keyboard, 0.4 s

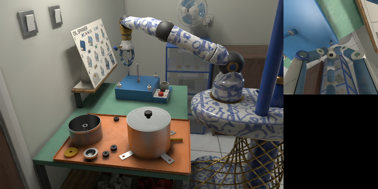R -101 437 1332, 0 100 0, -26 0 97, 15, tips 0 -15 146, 15 8 146, -13 7 146. Base. Camera 594, -2 44 90, 100 4 0

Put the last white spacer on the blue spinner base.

> f29 x15
